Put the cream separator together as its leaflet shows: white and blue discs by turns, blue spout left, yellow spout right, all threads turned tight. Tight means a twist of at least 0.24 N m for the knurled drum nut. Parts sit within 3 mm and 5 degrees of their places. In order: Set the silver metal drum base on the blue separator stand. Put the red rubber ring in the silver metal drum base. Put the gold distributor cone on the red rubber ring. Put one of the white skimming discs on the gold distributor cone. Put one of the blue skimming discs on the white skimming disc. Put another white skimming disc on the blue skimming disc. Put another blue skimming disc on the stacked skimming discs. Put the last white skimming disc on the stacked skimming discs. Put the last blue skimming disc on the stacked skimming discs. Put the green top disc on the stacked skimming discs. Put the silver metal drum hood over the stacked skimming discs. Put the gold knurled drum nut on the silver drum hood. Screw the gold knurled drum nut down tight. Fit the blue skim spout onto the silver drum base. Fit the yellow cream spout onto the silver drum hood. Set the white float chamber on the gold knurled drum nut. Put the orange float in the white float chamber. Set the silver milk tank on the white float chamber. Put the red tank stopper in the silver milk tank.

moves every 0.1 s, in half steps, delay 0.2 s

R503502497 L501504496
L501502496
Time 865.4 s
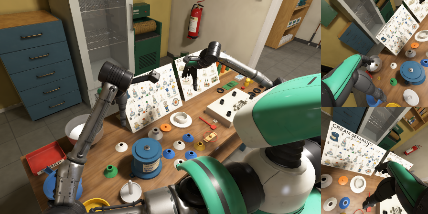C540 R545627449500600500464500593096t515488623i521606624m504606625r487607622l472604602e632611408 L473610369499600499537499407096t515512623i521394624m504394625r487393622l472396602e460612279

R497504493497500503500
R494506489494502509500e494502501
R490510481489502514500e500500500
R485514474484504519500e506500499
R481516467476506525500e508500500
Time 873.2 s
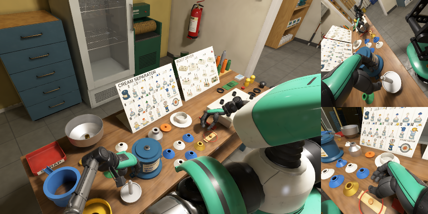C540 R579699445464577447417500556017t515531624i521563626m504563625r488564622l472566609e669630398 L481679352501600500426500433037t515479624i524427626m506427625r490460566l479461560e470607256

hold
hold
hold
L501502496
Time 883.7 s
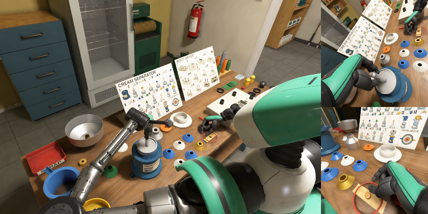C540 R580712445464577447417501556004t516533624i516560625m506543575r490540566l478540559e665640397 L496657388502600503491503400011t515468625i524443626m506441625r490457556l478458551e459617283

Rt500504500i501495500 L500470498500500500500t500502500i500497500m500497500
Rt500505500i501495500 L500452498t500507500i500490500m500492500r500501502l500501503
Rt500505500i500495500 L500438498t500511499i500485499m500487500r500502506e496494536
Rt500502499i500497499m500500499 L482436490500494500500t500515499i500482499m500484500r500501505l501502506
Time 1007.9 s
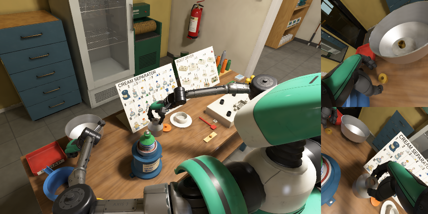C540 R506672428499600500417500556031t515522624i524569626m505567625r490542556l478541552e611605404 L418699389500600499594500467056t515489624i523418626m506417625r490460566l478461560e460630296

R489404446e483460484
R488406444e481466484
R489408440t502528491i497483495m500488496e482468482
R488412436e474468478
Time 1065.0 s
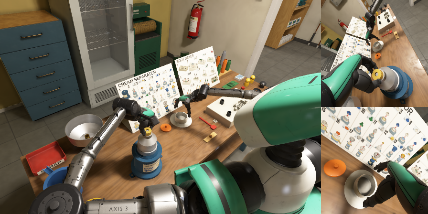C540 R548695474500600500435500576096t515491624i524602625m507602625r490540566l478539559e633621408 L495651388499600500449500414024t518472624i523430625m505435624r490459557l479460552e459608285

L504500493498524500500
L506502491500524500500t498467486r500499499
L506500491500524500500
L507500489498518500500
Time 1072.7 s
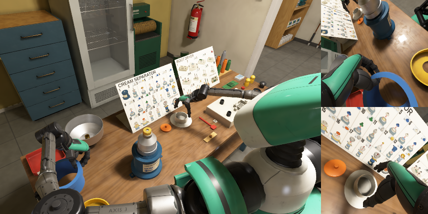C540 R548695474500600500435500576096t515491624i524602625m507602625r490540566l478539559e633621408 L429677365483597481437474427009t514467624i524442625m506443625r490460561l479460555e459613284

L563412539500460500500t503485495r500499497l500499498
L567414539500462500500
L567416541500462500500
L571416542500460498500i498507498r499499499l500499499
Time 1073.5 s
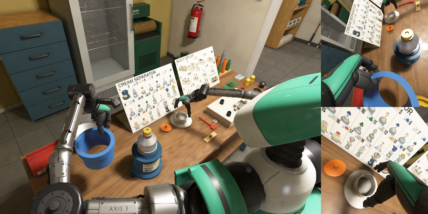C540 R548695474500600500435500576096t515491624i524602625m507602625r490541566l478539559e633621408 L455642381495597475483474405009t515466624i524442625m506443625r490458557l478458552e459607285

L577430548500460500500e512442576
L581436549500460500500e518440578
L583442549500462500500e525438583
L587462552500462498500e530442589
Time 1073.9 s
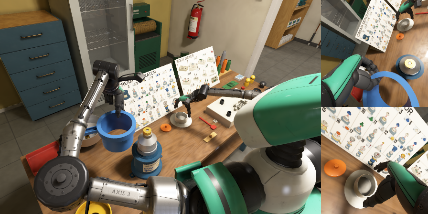C540 R548695474500600500435500576096t515491624i524602625m507602625r490541566l478539559e633622408 L470628391502597474510474404009t515466624i524442625m506443625r490457556l478458551e460597295

L585490550500462498500
L562538534500468500500
L531582515500478500500
L508596500
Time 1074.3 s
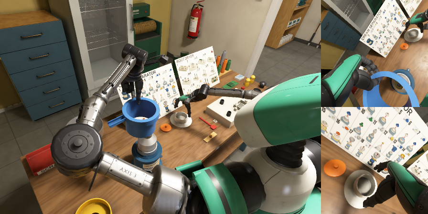C540 R548695474500600500435500576096t515491624i524602625m507602625r490540566l478539559e633621408 L487622402509597476534474410009t515466624i524442625m506443625r490457556l478458551e464587307

L501580496500496498500t501486495e496522518
L501548494e500510516
L501518496
hold
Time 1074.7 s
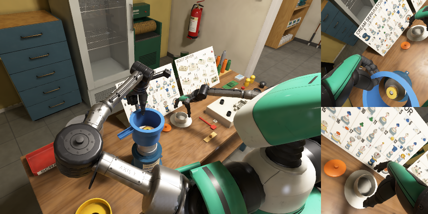C540 R547695474500600500435500576096t515491624i524602625m507602625r490540566l478539559e633621408 L489638403511596476541474413009t515466624i524442625m506443625r490457556l478458551e464590310

hold
hold
hold
hold
L501500496
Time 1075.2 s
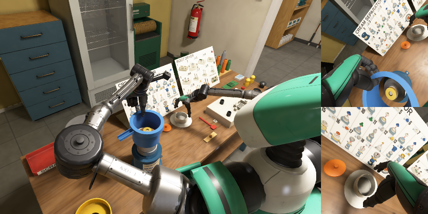C540 R548695474500600500435500576096t515491624i524602625m507602625r490540566l478539559e633621408 L489639403511597476541474413009t515466624i524442625m506443625r490457556l478458551e464591310

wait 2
L501510496498496498500
L503524497497494495500
L503540497
L503550497
L501554494
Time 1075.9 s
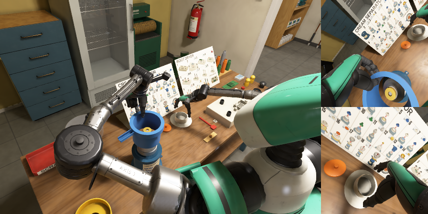C540 R548695474500600500435500576096t515491624i524602625m507602625r490541566l478539559e633621408 L489641403513596476542473414009t515466624i524442625m506443625r490457556l478458551e463591310

L501550494
L501542496
L501534496e503506521
L501528496e505500522
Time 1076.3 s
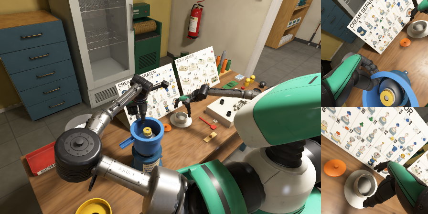C540 R548695474500600500435500576096t515491624i524602625m507602625r490540566l478539559e633622408 L489651403513596475543472414009t515466624i524442625m506443625r490457556l478458551e462595310

L501522496
L503518497
L503518497
L501518496
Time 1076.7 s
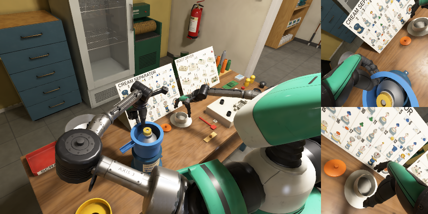C540 R548695474500600500435500576096t515491624i524602625m507602625r490540566l478539559e633622408 L489657403513596476543472414009t515466624i524442625m506443625r490457556l478458551e462595311

L501518496
hold
hold
hold
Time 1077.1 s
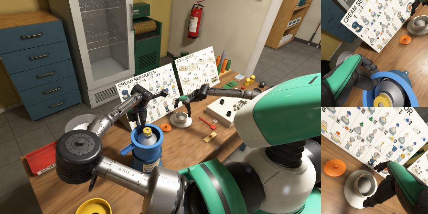C540 R548695474500600500435500576096t515491624i524602625m507602625r490540566l478539559e633622408 L489661403513596476543472414009t515466624i524442625m506443625r490457556l478458551e462597311

Lt500493499i499504499m500503499
Lt500501500i500501500m500501500
Li500499500m500499500
Lt500501500i500498500m500498500
Lt500502500i500498500m500498500
L501502496t500503500i500497500m500497500
Lt500506500i500492500m500492500r500502503l500501503
Lr500501503
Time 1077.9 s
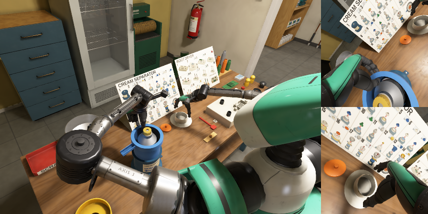C540 R548695474500600500435500576096t515491624i524602625m507602625r490540566l478539559e633622408 L489661403513596475543472414014t515468624i524439626m506440625r490457556l478458551e462597311

Li500496500r500502506l501502506
Lr500500504
Lr500500502l500500503
Lr500500502l500500502
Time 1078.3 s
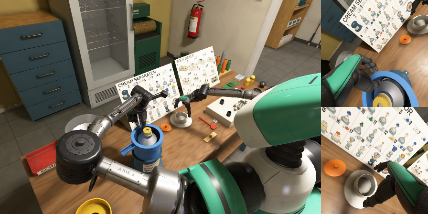C540 R548695474500600500435500576096t515491624i524602625m507602625r490541566l478539559e633622408 L489661403513596475543472414027t515474624i524432626m506432625r490458560l478460554e462597311

L501490496r500500502
L501474496
L500452498r500500502l501500501
L500438498l501500501
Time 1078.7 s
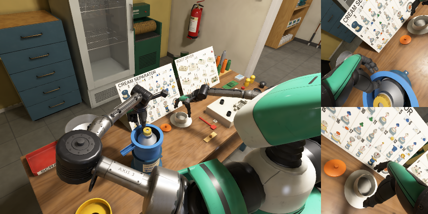C540 R548695474500600500435500576096t515491624i524602625m507602625r490540566l478539559e633622408 L489660403513596475543472414027t515474624i524432626m506432625r490459564l478461558e462597311

L494432489500498500500
L480432471r500501501e502486490
L462454449e495496466
L446488429500498502500
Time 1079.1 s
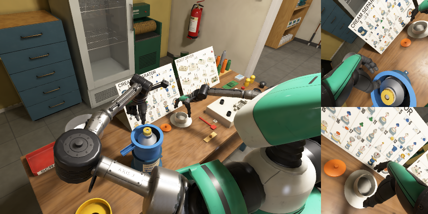C540 R548695474500600500435500576096t515491624i524602625m507602625r490540566l478539559e633622408 L488648402514596476543472414027t515474624i524432626m506432625r490459565l479461559e462594310

L439520417
L435538414
L437544416498498500500
L438548419
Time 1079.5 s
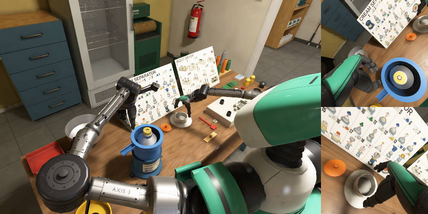C540 R548695474500600500435500576096t515491624i524602625m507602625r490540566l478539559e633622408 L478646388513596476545473415027t515474624i524432626m506432625r490460566l479461559e460598296

L442550420
L442554420500498502500
L444558422
L443560424500498502500
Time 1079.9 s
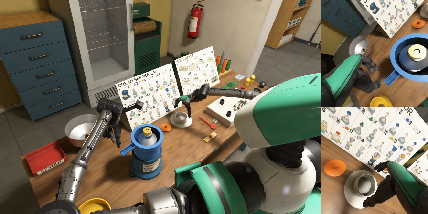C540 R548695474500600500435500576096t515491624i524602625m507602625r490540566l478539559e633622408 L465656372514596476545472415027t515474624i524432626m506432625r490460566l479461559e460611278

L445562426498498500500e522540458
L445564426e523538460
L446566429500498502500e522526466
L449570427500496502500e521512468
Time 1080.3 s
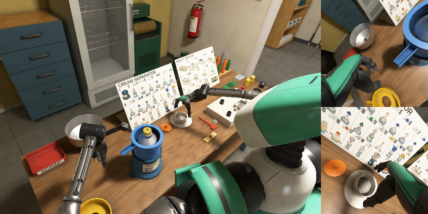C540 R548695474500600500435500576096t515491624i524602625m507602625r490540566l478539559e633621408 L454668358514596476547472416027t515474624i524432626m506432625r490460566l479461559e466623263

L453574434e517512477
L458576441e514510485
L466578451e505506495
L477572466500498502500e492492508
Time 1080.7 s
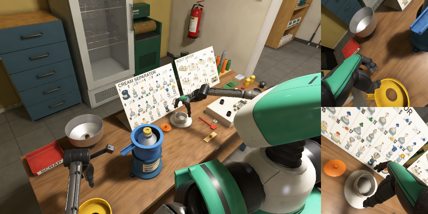C540 R548695474500600500435500576096t515491624i524602625m507602625r490540566l478539559e633621408 L443682345514596476548472417027t515474624i524432626m506432625r490460566l479461559e473630253

L490554479e485482513
L498528491
hold
L502500498
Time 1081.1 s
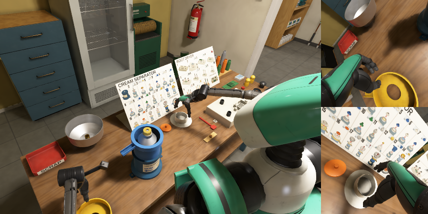C540 R547695474500600500435500576096t515491624i524602625m507602625r490540566l478539559e633622408 L439694339514596476549472417027t515474624i524432626m506432625r490460566l479461559e476631250

hold
hold
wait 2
L502500498
hold
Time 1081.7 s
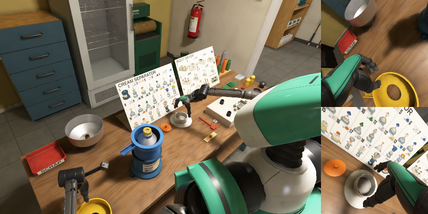C540 R548695474500600500435500576096t515491624i524602625m507602625r490540566l478539559e633621408 L439695339514596476549472417027t515474624i524432626m506432625r490460566l479461559e476630249

hold
L502526498t500495500i500507500m500505500e474474525
L504550499e466462533
L505560497t500495500i500507499m500505500e466462535
L505550497t500496500i500507499m500505500e467468538
L503536497t500496500i500506500m500505500e472474535
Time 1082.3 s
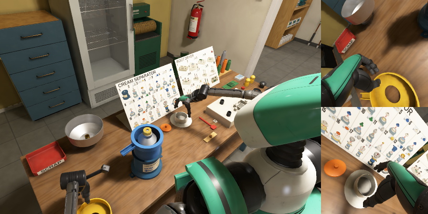C540 R548695474500600500435500576096t515491624i524602625m507602625r490540566l478539559e633622408 L439701339514596476549472418018t515470624i524438626m506436625r490460566l479461559e474627251

L503524497t500496500m500505500e474480533
L500510498t500496500i500505500m500505500e482490525
Lt500495500i500506500m500505500e485496521
Lt500495500m500505500
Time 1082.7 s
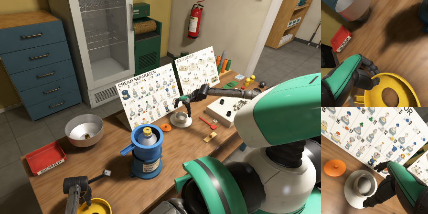C540 R548695474500600500435500576096t515491624i524602625m507602625r490540566l478539559e633621408 L439707339514596476549472418007t515465624i524444626m506442625r490460566l479461559e471622253

Lt500495500m500505500
Lt500497499i499504499m500501499
Lt501491497i498506498m500503498r500500498l500500498
Lt502486494i498508496m499505496r500500497
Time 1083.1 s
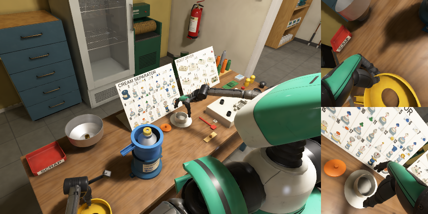C540 R548695474500600500435500576096t515491624i524602625m507602625r490540566l478539559e633621408 L439707339514596476549473418000t515463625i524448626m506447626r490460566l479461559e471623253

L502500498t502485494i498508497r500500497l501500497
L502494498t502484494i498509496m499506497r500500497
L502486498t502485495i497508497r500500497l501499498
L503468497500504498500r500500497l500500498
